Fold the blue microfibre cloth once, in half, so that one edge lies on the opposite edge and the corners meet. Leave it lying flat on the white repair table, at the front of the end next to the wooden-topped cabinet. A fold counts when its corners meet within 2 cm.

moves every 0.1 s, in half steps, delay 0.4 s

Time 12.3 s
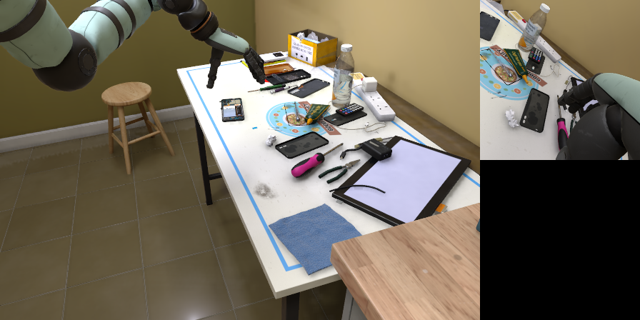C534 R493588461500600500596500528096t515488623i526605624m505606625r484606622l460602603e428549396

hold
R504504486501498498500t500503501i500497501m500496500r500496500l501497501
R511510467502496494500t500507501i499493501m500493500r501493500l501495503
R519522441501492491500t500510501i499490501m500490500r501491500l501493503
R523528422500488488500t500510500i499490500m500490500r501490500l501495503
R529534409498488489500t500510500i499491500m500490500r501490500l501495502
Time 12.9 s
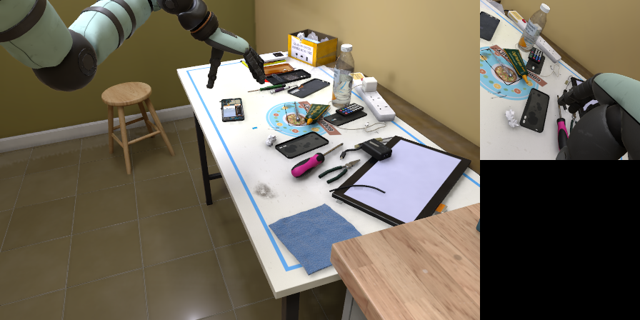C534 R493588461500600500596500529096t515488623i526605624m505606625r484606622l460602603e428549396

R529536409495490490500t500510500i499491500m500490500r501490500l501494502
R531536410494492491500t500506500i500496500m500495500r500495500l502492502
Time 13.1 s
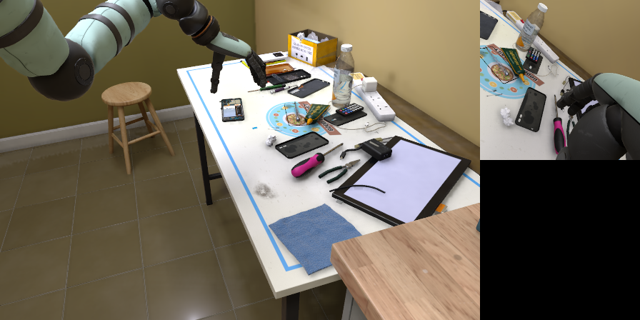C534 R495590456503600501595497531092t515493624i525599626m505601625r484600622l461598605e427551391

R531540410493492493500t500506500i500497500m500495500r500495500l502492501
R531542413492494495500i500496500m500496500r500496500l501495501
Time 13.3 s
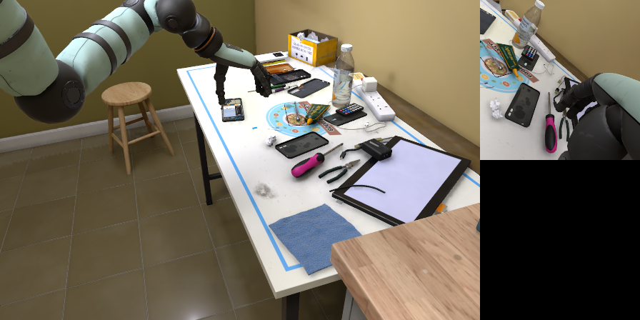C534 R497592449506600501594494534081t515499624i525594626m505596625r485596622l462595607e426556381

R529544412492496497500
R530544415496496500500t500507500i500497500
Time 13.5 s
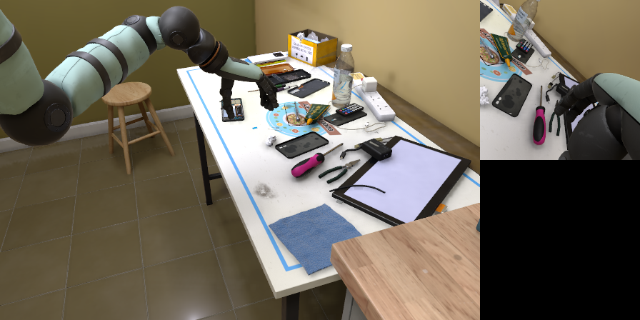C534 R501596439510599499592491538069t515505624i524588626m505589625r485589622l463591608e423560371

R532546416494496501500t500501500i500500499
R531550418495498504500t500499500
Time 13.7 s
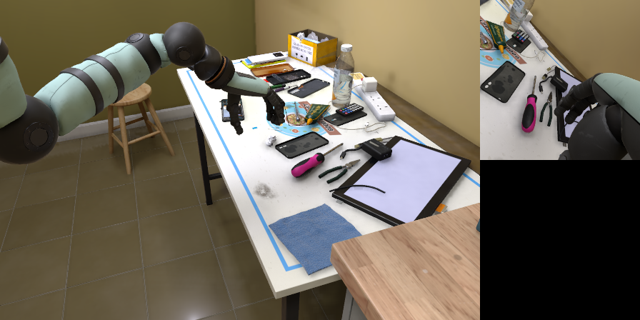C534 R505602426513599495590490542062t515509624i524586626m505585625r486585622l464584609e421562363

R531552420498500506500
R530556419502500508500
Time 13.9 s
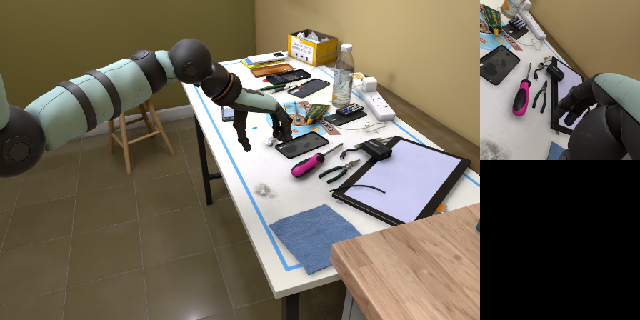C534 R508605419514599493590491543058t515510624i524583626m505584625r486584622l464584609e418562356

R530560422502500511500i500499501
R529558428506500513500
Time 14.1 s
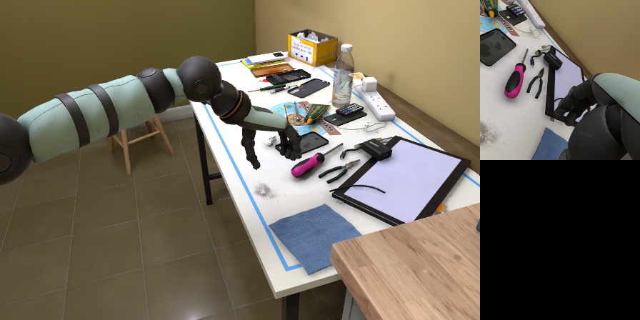C534 R512612407513599491589493545055t515513624i524583625m505583625r486583622l464584610e416563352

R527554439508500514500
R521546452509500513500
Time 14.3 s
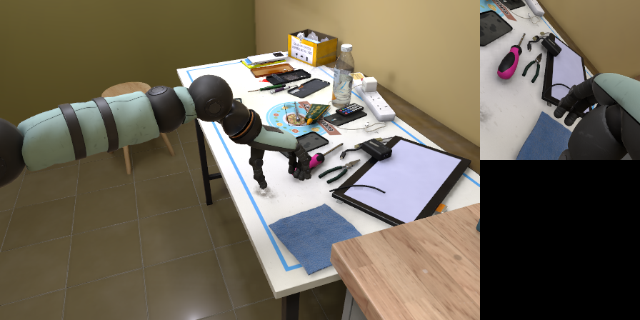C534 R515618398510599491589495545057t515511624i524583625m505583625r486583622l464584610e415563351

R517534466508500510500
R508520479503500507500
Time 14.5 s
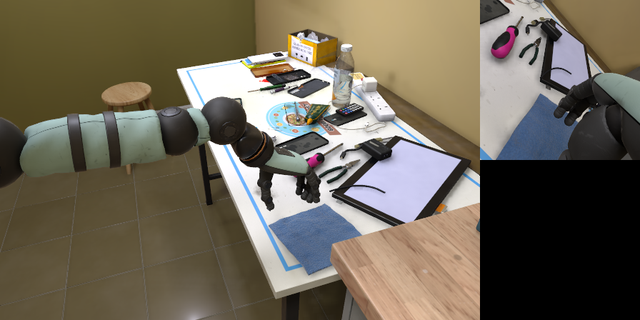C534 R518625390505600492590499544057t515511624i524583625m505583625r486583622l464584610e415563350

R503506492501500503500
R500502500
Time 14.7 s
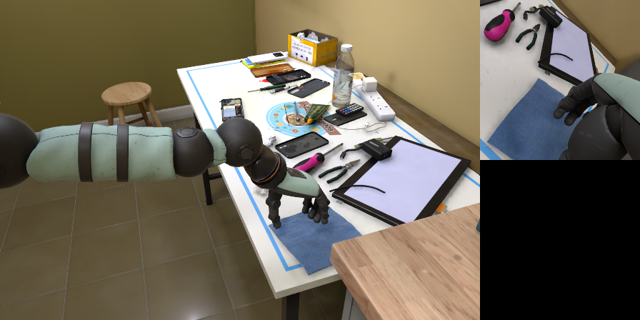C534 R521631383499600495590503544057t515511624i524582626m505583625r486583622l464584610e419563351

hold
hold
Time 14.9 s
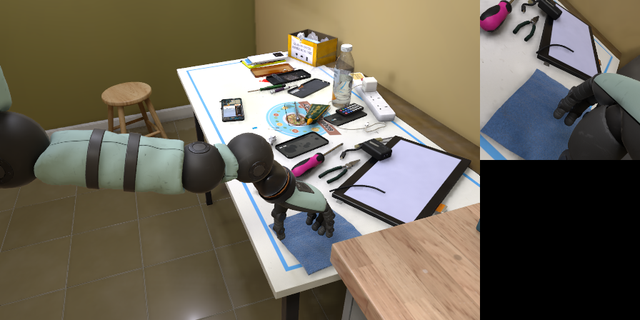C534 R522633381497600497589504545057t515511624i524582626m505583625r486583622l464584610e423562350

R497510501
R491528499498502499500
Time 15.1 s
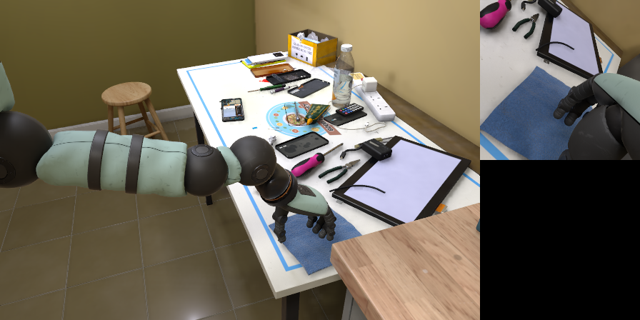C534 R522634380495600498589505545057t515511624i524582626m505583625r486583622l464584610e424562350

R489540498498504499500
R490544501498504499500
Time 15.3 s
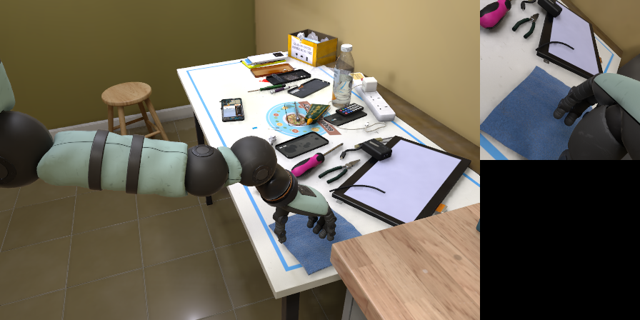C534 R523635380495600498589505545057t515511624i524582626m505583625r486583622l464584610e424562350

R496534500
R498520499
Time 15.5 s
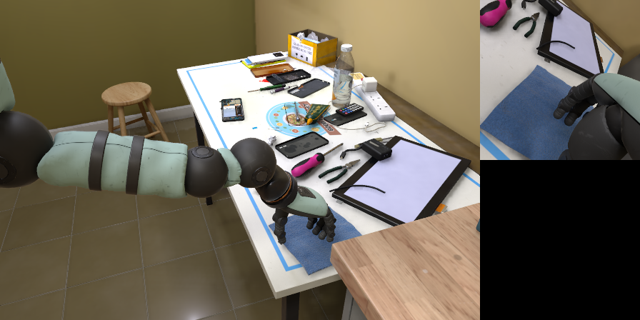C534 R522636380496600498589505544057t515511624i524582626m505583625r486583622l464584610e424562350

R495516497i500502500
Ri500504500
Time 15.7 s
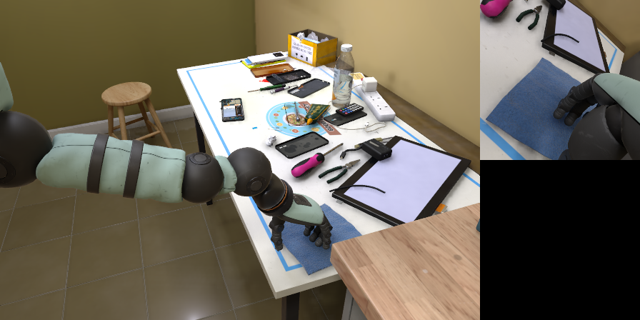C534 R521641379496600497590505543057t515511624i524582626m505583625r486583622l464584610e424562350

R492516497i500505500
Ri501506501
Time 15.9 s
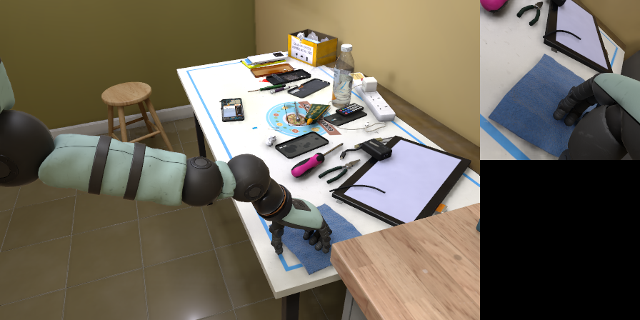C534 R521643380497600497590504542055t515511624i523580625m505583625r486583622l464584610e424562351

Rm500502501
R488512497497502505500i501507501
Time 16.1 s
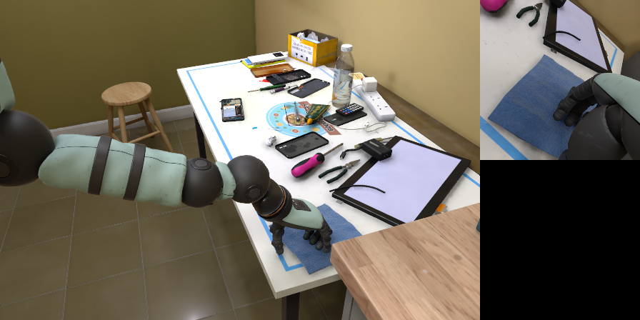C534 R522643380498600498590503543054t515511624i523579625m505582625r486583622l464584610e424562351

R479510499497504505500i501508501
R468508501497506505500i501508500
R457508504497508505500
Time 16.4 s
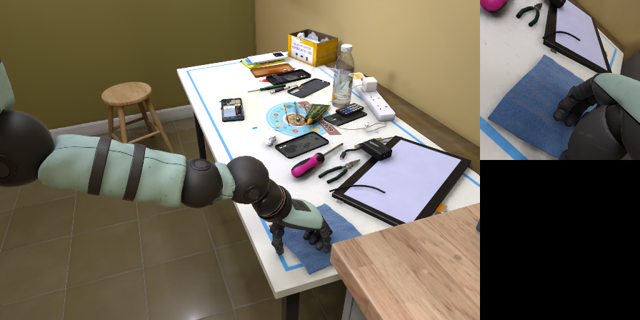C534 R522643380498600498590503543054t515511624i523579625m505582625r486583622l464584610e424562351

R452508505498510503500i500501500
R449508506500512504500i500498500
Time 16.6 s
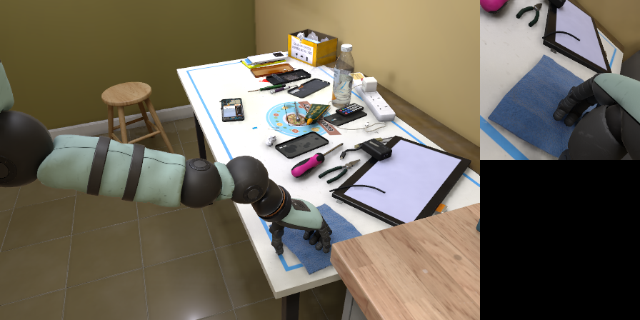C534 R521643380498600498591503542056t515511624i524580625m505583625r486583622l464584610e423562351

R447508505500512500500i500497500m500498500
R448510503502510494500i500496500
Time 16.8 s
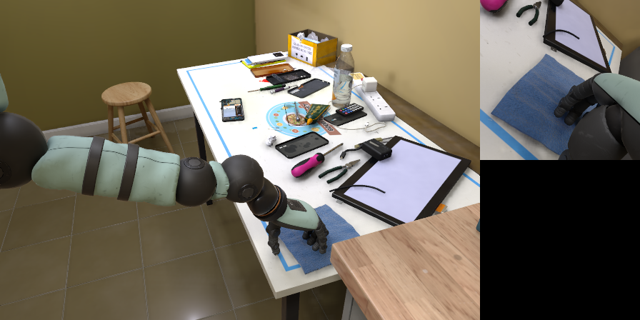C534 R519643380498600497592503540059t515511624i524586626m505584626r486583622l464584610e421563350

R451512502504508490500i500496500m500497500
R458512502504508486500
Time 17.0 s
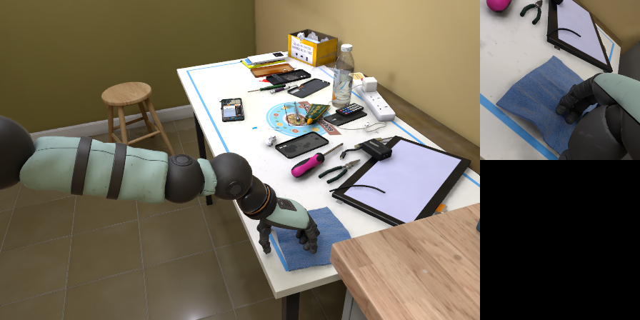C534 R514643381498600497593503536061t515511624i524588625m505585625r486583622l464584610e416563350

R466510502504506486500i500496501
R474508500504504490500
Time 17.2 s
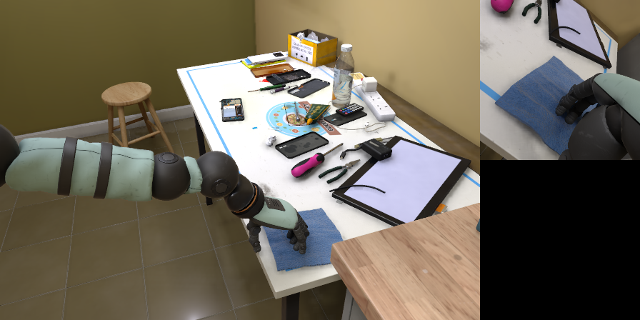C534 R510643381498600497595502532060t515511624i524587625m505585625r486583622l464584610e411563348

R483506501502504497500i500497500m500498501
R490504501500502500500i500496500
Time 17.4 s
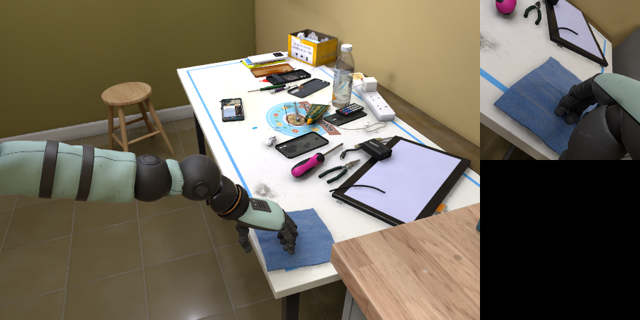C534 R505644382503600499596497529059t515511624i524586625m505584625r486583622l464584610e405563346

hold
hold
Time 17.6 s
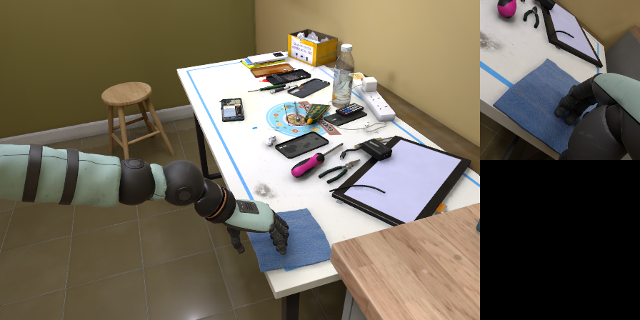C534 R502644382509600501596491526058t515511624i524584625m505583625r486583622l464584610e401562344

R496506500500500500500i500498499m500498500l500501500
R493506500506502487500t500504500i500496500m500495500r500496500l501497500
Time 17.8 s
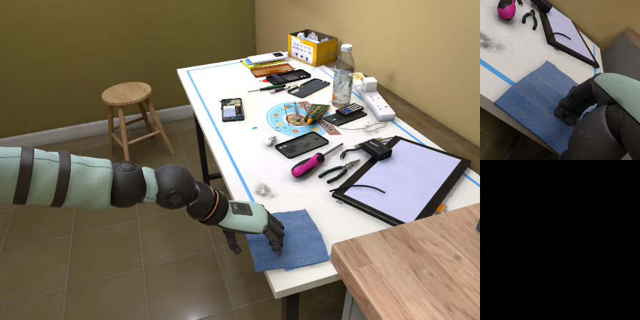C534 R500644382512599502596488525057t515511624i524584626m505583625r486583622l464584610e399562343

R490506501510502473500t500505500i500495500m500494500r500495500
R491508504511502467500i500495500m500494500r500495500l501496500
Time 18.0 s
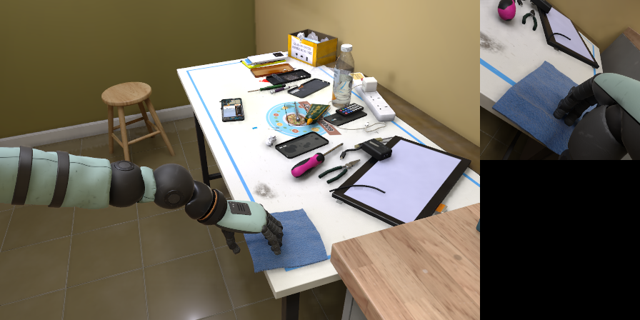C534 R500644382512599501596488525056t515511624i524581626m505583626r486583622l464584610e399562343

R496510507511504464500t500504500i499494500m500494500r500495500l501497500
R497510505508504465500t500504500i499494500m500494500r500495500l501497500
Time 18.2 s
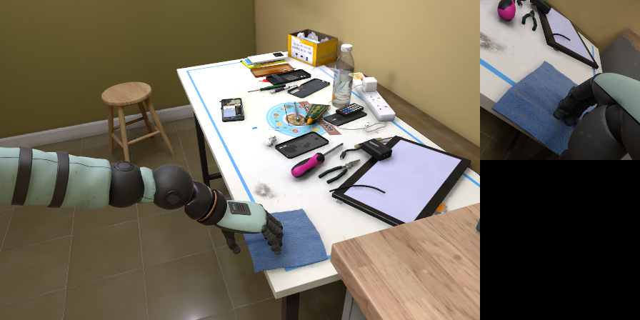C534 R500645382514599502596485524055t515511624i523580625m505582626r486583622l464584610e399562343

R497508505507504467500t500504500i499495500m500494500r500495500l501497500
R500506507505504477500t500504500i499494500m500494500r500495500l501497500
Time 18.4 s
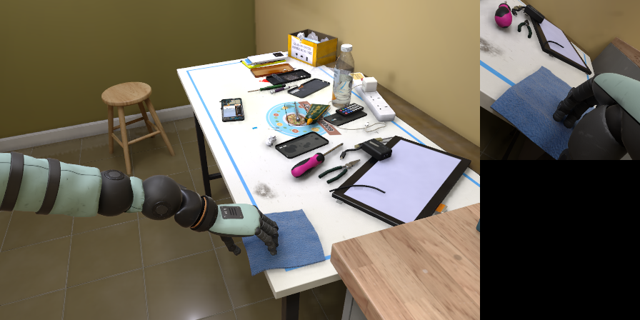C534 R499645383526596506594474523048t515515624i523577626m505578626r486579622l465581610e397562341

R502502508503504488500t500504500i499494500m500494499r500495500l501497500
R502498504t500504500i499494500m500494500r500495500l501497500
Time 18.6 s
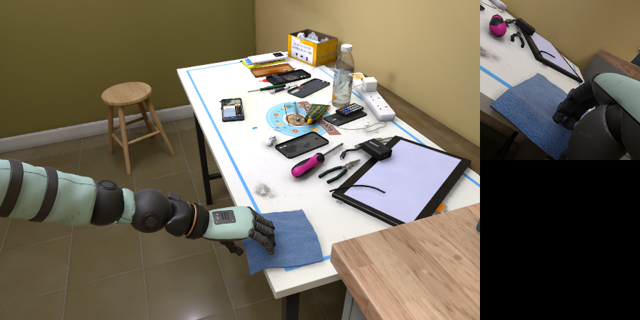C534 R499646383536593508591463521044t515516624i523574626m505575626r487577622l465579610e397561340

R500498500t500505500i499494500m500494500r500495500l501496500
R497498498t500505500i499493500m500494500r500495500
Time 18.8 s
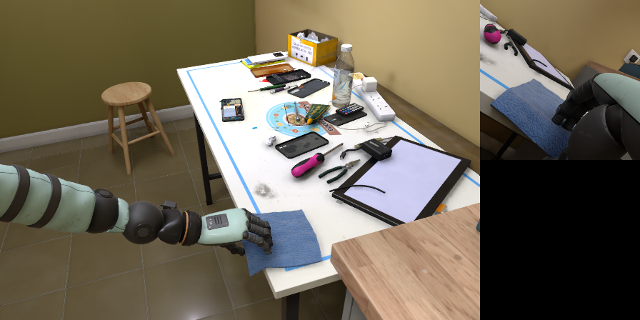C534 R499647384548587510585451518038t515519624i523570626m505572626r487574622l466577610e400562339

R496496500t500505500i499493499m500493499r500495500l501496500
R494496498t500505500i499492499m500493499r500495500l501496500
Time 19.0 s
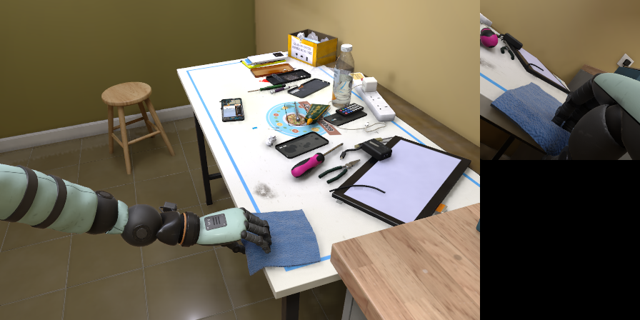C534 R500646385553584510583446516031t515522624i522566626m505568626r487570622l466575610e403562340

R497496498499500502500t500505500i499493500m500494500r500495500l501495500
R497496498498500503500t500505500i499495500m500495500r500494500l501494500
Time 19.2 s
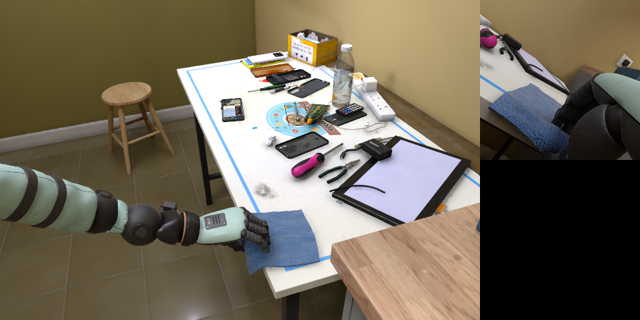C534 R500646385553584510583446516025t515524625i522563626m505565626r487567622l467572610e403562340

R497496498500500504500t500505500i499493499m500495500r500494500l501494500
R497496498t500505500i499493499m500494500r501494500l501494500
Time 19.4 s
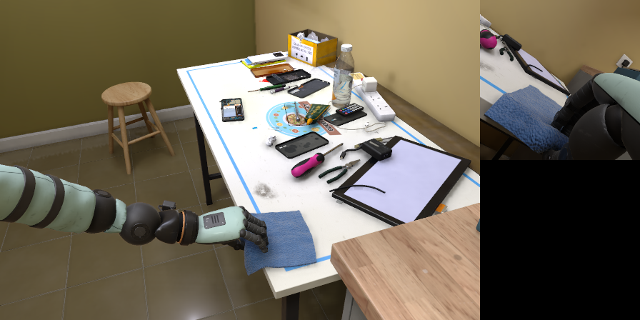C534 R499645385553584510583446516017t515527625i521558626m505560625r488563622l467570610e402562339

R497494498501500503500t500505500i499494499m500494500r501494500l501494500
R498494499498500503500t500505500m500494500r501494500l501493500
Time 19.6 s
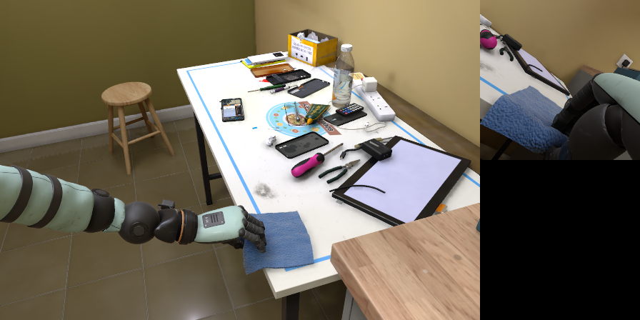C534 R499645385552585510583447516012t515530625i521556626m505558625r488561622l468568610e401562339

R498496499498500503500t500506499m500495499r501494500l501493499
R500496500501500503500t500508499l501493499
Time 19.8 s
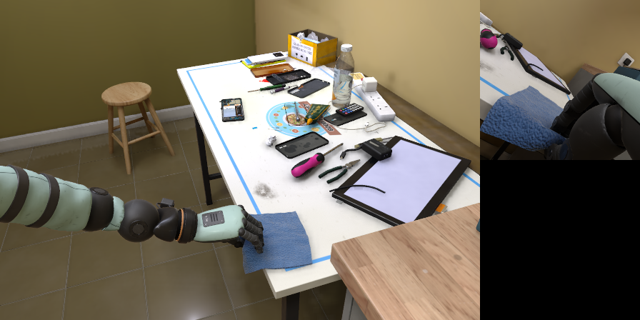C534 R499644384551586510584449516004t515534625i521552626m505554626r488556622l469563610e400562338

R500498500501500503500t500505499i500499500l501493500
Rt501510497i500495498m500496498
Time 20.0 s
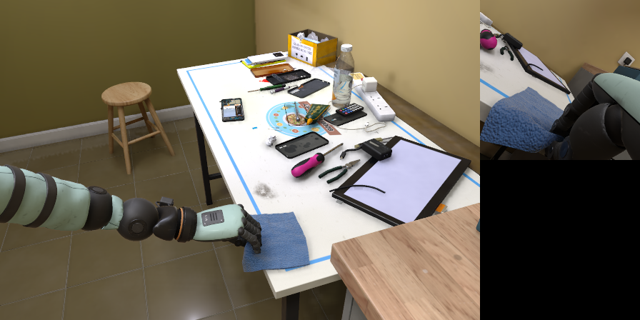C534 R498644384550586510585449516000t515535625i521549625m505550626r489552622l469559610e400561337

Rt502515495i499491497m500494498
Rt502519493i499491496m500494497
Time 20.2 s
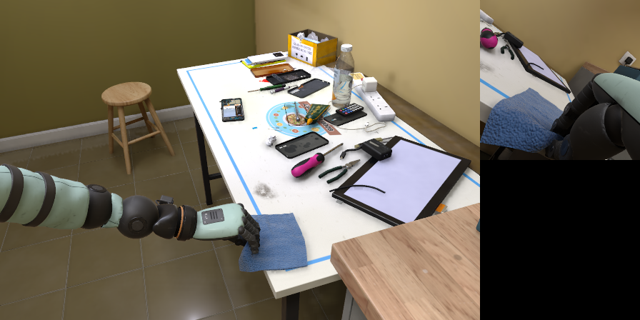C534 R498643384549587509585450517000t515536625i521550625m505549626r489549622l470555610e399561337

hold
hold
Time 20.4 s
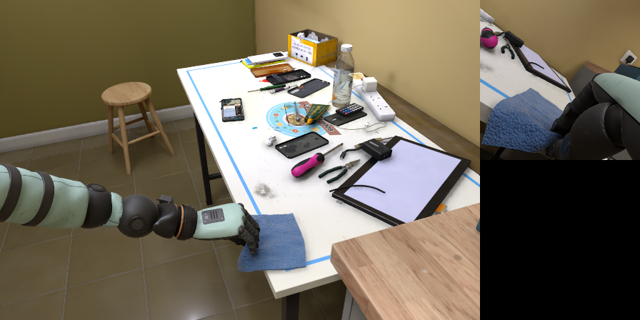C534 R498643384548587509586451517000t515537625i521551626m505549626r489547622l471551609e399561336

hold
R503490499497500508500t502517494
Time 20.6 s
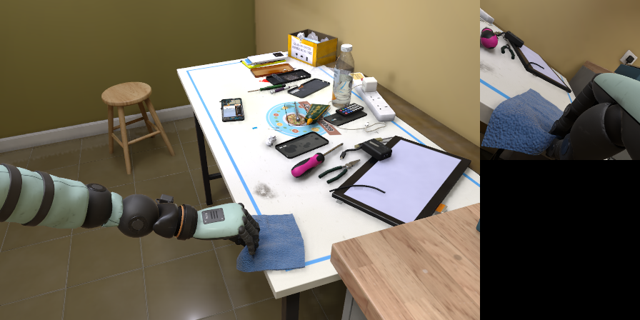C534 R498643384548587509586451517000t515537625i521549625m505548626r489547622l472549610e399561336

R506478502497502517500
R512468503496502526500
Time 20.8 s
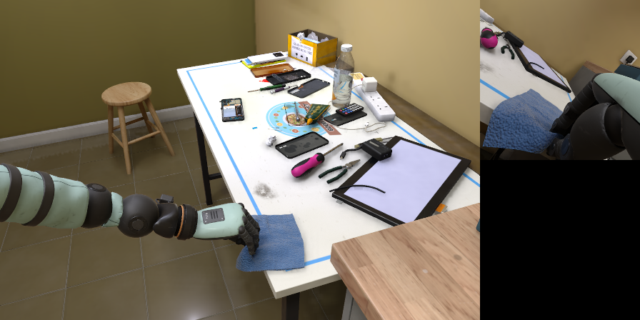C534 R498643384548587509586451517000t514538625i521550625m505548626r489547622l472548610e399561337

R520462506494500532500
R529462507493500533500
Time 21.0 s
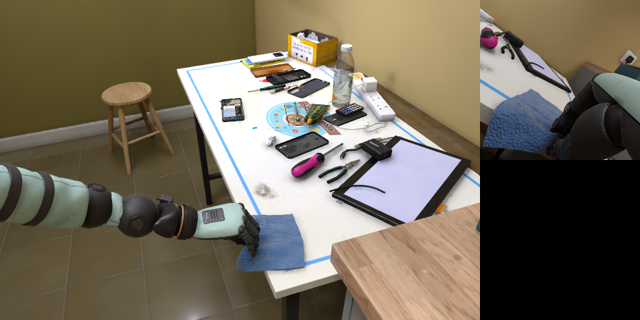C534 R498643384547588509586452517000t514538625i521550625m505548626r489547622l472548610e399561337

R536468506493500533500
R541474507495500535500
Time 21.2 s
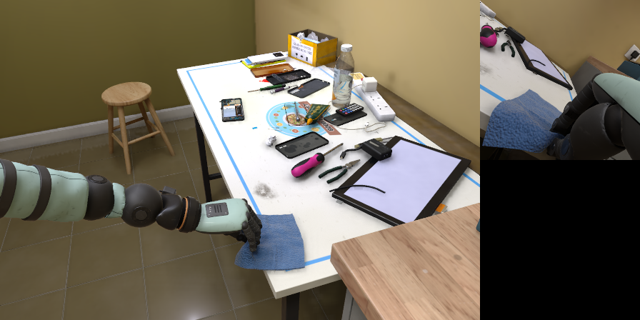C534 R499641384542590508589457517000t514538625i521550625m505548626r489547622l472548610e397561336

R543482506494500536500
R547492508492500535500
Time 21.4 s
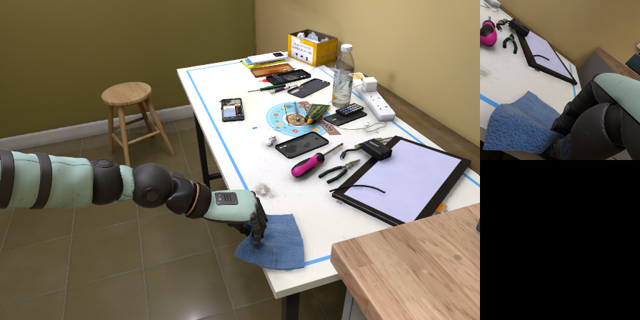C534 R501636385528596505594471517000t514538625i521550625m505548626r489547622l472548610e396561337

R549498509493500533500
R544508509495500535500
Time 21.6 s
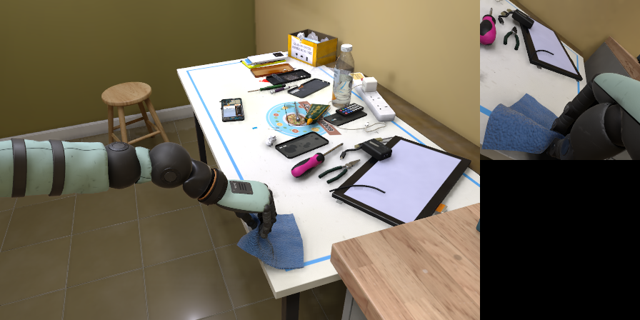C534 R504634385519598503596481518000t514538625i521550625m505548626r489547622l472548610e399562341

R542516508494500536500
R538524507492500535500
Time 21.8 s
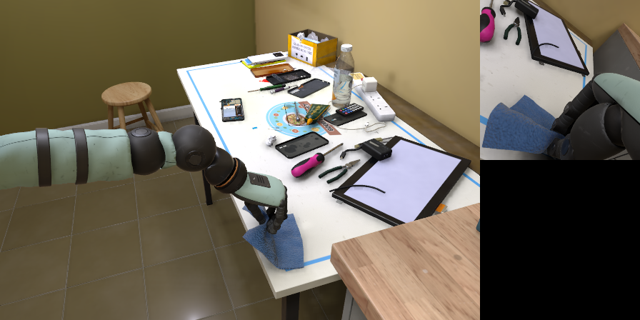C534 R509631386502600500598498518000t514538625i521550625m505548626r489547622l472548610e405563345

R533528507493500533500
R524530503495500530500
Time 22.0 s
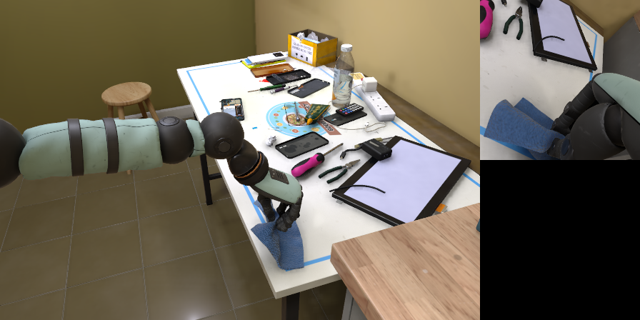C534 R514632387490599498598511518000t514538625i521550625m505548626r489547622l472548610e415563350

R518528502496500526500
R508524503496500521500
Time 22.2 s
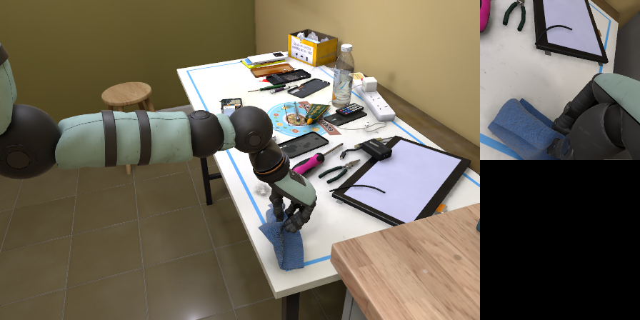C534 R518634388476597495595525518000t514538625i521550625m505548626r489547622l472548610e426562354

R506516502498500515500
hold
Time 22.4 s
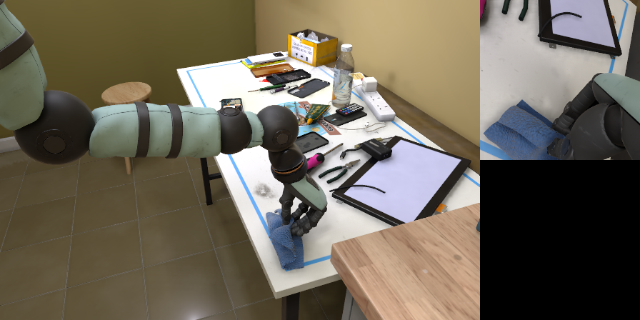C534 R520636388466594493592534517000t514539625i521550625m505549626r489547622l472548610e437559358

R500504500
R497502501
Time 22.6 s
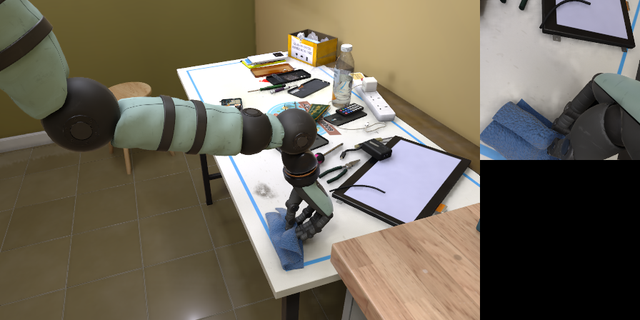C534 R522640388455589491587546516000t514539625i521550625m505549626r489547622l472548610e445556360

hold
hold
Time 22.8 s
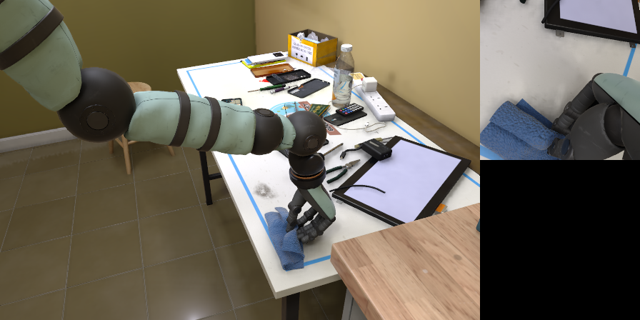C534 R522641388451587491585550516000t514539625i521550625m505549626r489547622l472548610e451554362

hold
hold
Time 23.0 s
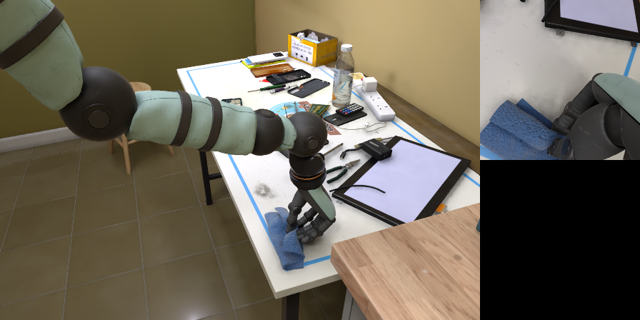C534 R522642388451587491585550516000t514539625i521550625m505549626r489547622l472548610e451553362

R492492497498502499500
R483484494499506497500
R471482493502508494500
R468480491501510491500
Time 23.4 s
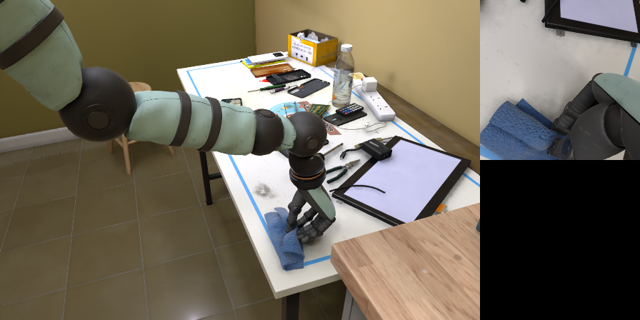C534 R522642388451587491585550516000t514539625i521550625m505549626r489547622l472548610e451553362

R461480494502512489500
R458484495501514487500
